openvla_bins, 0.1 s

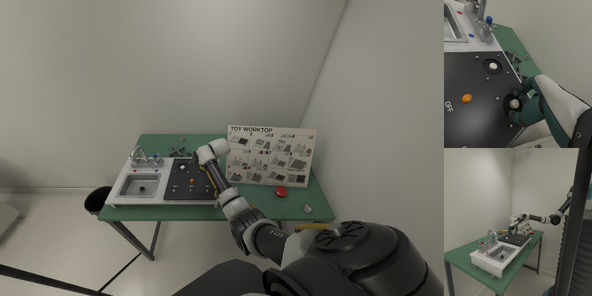R -81 87 866, 0 72 70, -54 -59 61, 34, tips 15 22 125, 24 71 126, 7 71 126, -10 40 66, -21 39 59. Base. Head -30 44. Camera 1569, 0 -72 -70

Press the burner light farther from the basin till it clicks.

128 125 125 128 128 128 90 128 128 128 128 128 128 128 128 128 128 128 128 128 128 128 128 128 128 128 128
